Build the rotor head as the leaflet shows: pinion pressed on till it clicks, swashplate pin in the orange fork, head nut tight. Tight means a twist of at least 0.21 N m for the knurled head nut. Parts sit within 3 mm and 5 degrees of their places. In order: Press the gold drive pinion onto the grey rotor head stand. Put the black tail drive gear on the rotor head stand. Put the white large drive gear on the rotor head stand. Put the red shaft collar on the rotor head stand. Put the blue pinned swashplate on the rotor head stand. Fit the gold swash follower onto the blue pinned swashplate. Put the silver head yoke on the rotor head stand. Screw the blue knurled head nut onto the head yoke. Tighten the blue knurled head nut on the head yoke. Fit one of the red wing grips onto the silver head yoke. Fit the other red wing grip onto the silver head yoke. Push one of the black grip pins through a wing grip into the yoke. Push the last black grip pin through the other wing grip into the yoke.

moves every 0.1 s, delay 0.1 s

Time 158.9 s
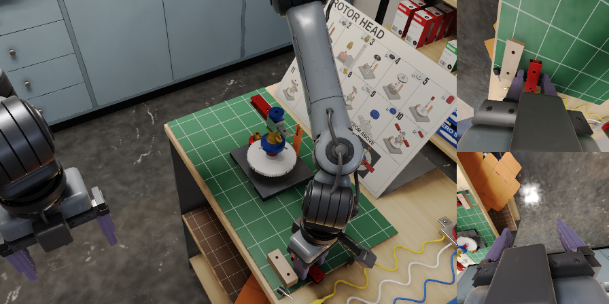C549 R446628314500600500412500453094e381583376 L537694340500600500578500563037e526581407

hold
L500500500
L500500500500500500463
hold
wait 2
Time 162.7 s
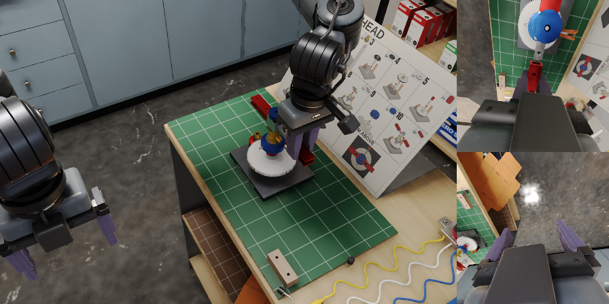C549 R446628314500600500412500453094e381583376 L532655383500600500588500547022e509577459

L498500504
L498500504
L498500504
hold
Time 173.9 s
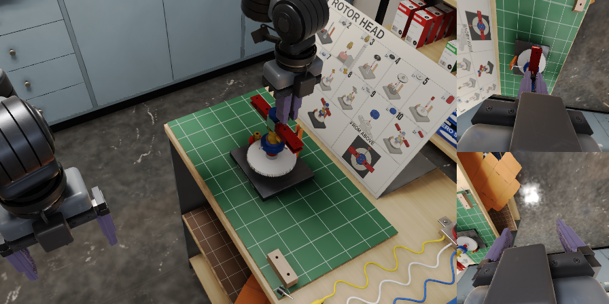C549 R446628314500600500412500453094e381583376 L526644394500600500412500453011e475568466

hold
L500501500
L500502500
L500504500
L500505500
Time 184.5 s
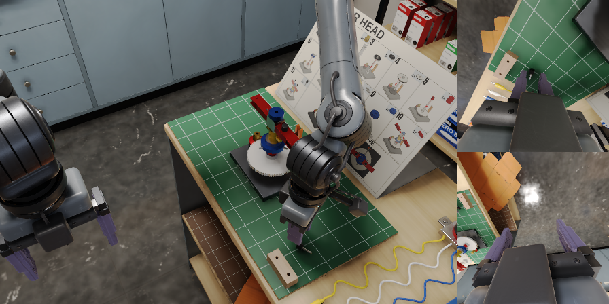C549 R446628314500600500412500453094e381583376 L532684353501600500561500579027e541577423

hold
hold
hold
hold
L500508499500497500500
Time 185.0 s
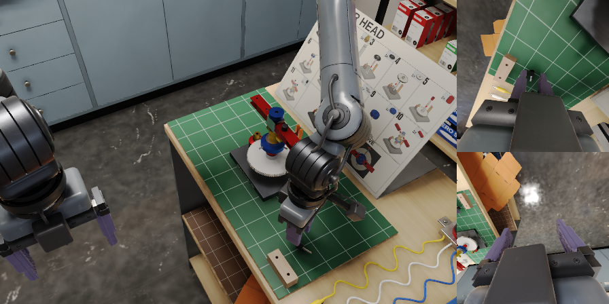C549 R446628314500600500412500453094e381583376 L532684353501600500563500578027e541577422

L500516499500494500500
L499518499
L500516500
L500513500
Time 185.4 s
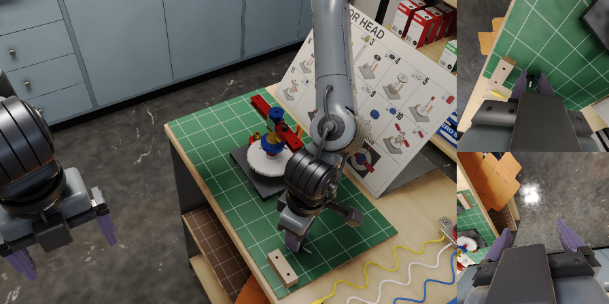C549 R446628314500600500412500453094e381583376 L532691353501600500558500581027e539578419

L500510500
L500506500
hold
hold
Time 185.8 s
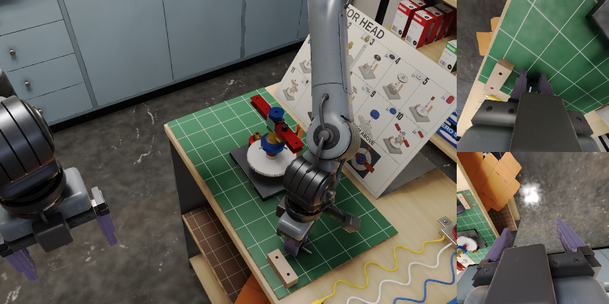C549 R446628314500600500412500453094e381583376 L532695353501600500558500581027e538579416

L500500500500499500473
hold
hold
hold
hold
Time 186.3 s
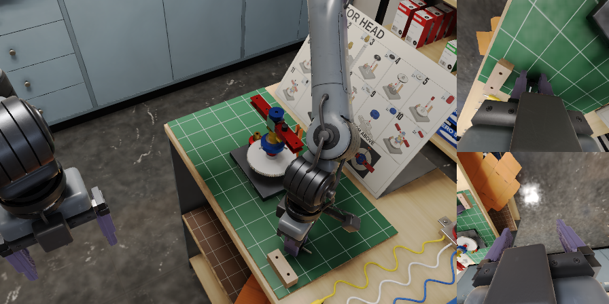C549 R446628314500600500412500453094e381583376 L532695353501600500558500582015e538579416

hold
hold
hold
L500487500498498501500
L500473499496495502500
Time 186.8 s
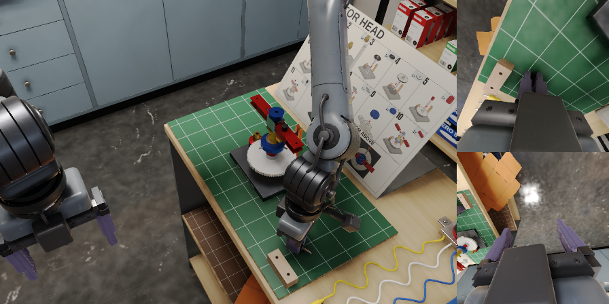C549 R446628314500600500412500453094e381583376 L532692352500600498557501582011e539578418

L500463499490487503500
L499456496485480506500e506494552
L499451496483477509500e502491554
L500449495482476510500e500488551
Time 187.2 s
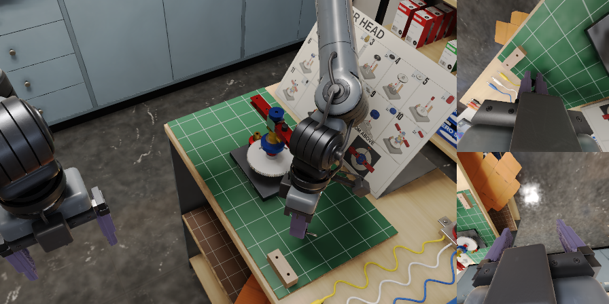C549 R446628314500600500412500453094e381583376 L531673351495597478532522592011e542576439

L500448495482476512500e497487548
L499449497482476514500
L498452502482476516500
L496456508481476519500
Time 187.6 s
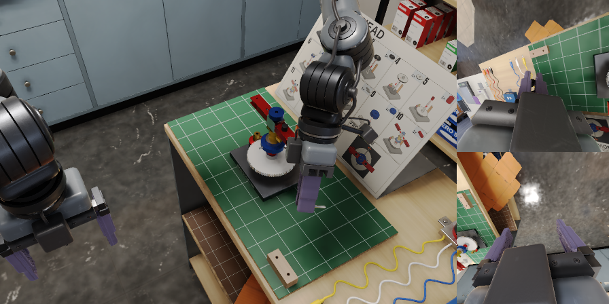C549 R446628314500600500412500453094e381583376 L531651350489586450491549587011e539569459

L494463518481477522500
L493470527481478524500
L492479535481480525500
L491487540483483525500e466476538
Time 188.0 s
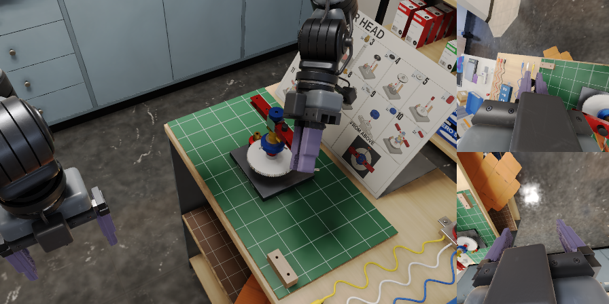C549 R446628314500600500412500453094e381583376 L528638359484567427451558565011e533561475

L490492545484485525500
L490494547484487526500
L490496548485489526500
L490496547486491527500
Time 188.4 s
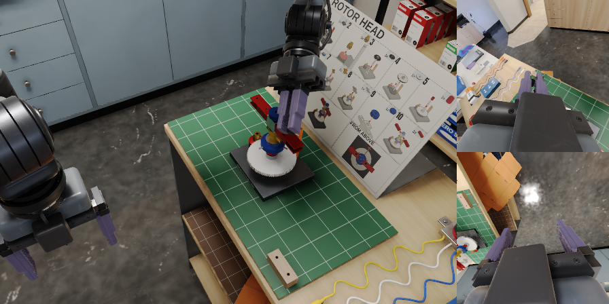C549 R446628314500600500412500453094e381583376 L523634382480537409417542536011e517550491

L490496548486493528500
L490497548485495528500
L490503543487497525500
L492510536489498521500
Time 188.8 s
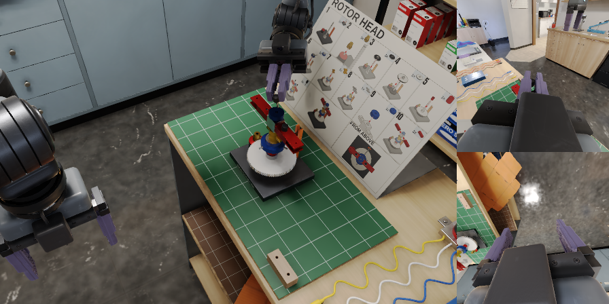C549 R446628314500600500412500453094e381583376 L519634402478509403403511523011e516549492

L497517522493499514500
L499520509
L500513502
hold
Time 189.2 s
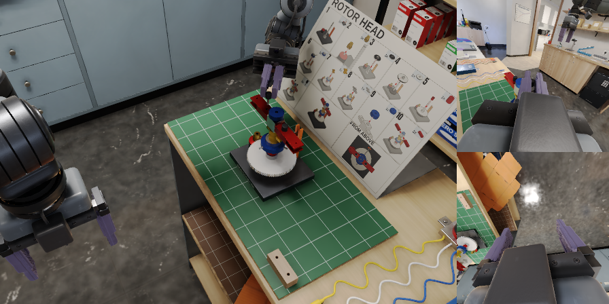C549 R446628314500600500412500453094e381583376 L518640408478500402402500522011e520556485

hold
hold
hold
L500501500499500501500
L500503501
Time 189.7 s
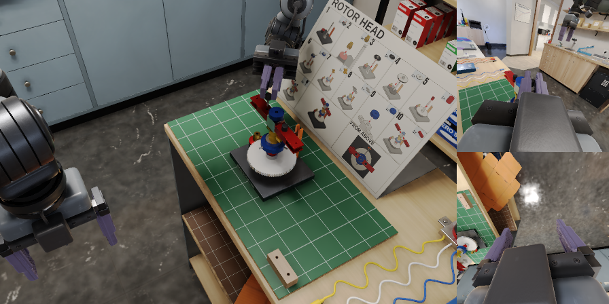C549 R446628314500600500412500453094e381583376 L518641408478500402402500522011e520556485

L500504502498500500500
L500504502498500500500
L501505501
L500505501
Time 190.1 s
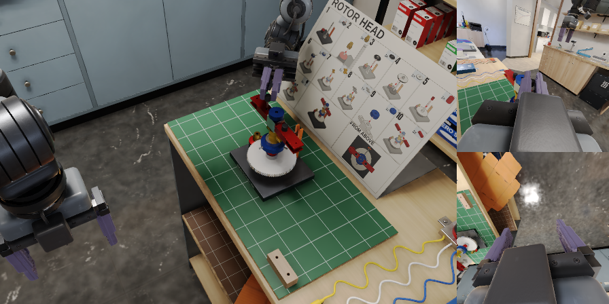C549 R446628314500600500412500453094e381583376 L518642409478498402402500522011e522558483

L500505500
L500506500500500500500
L500498501
L500496501
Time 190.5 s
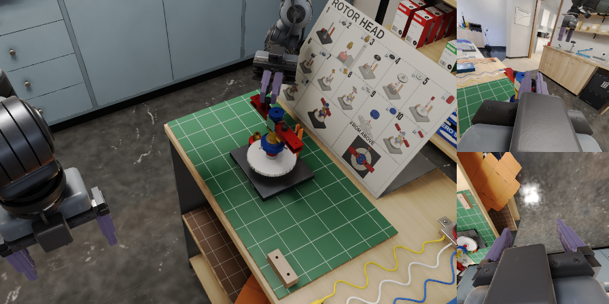C549 R446628314500600500412500453094e381583376 L518644408478497402402500522011e522559482

hold
hold
hold
hold
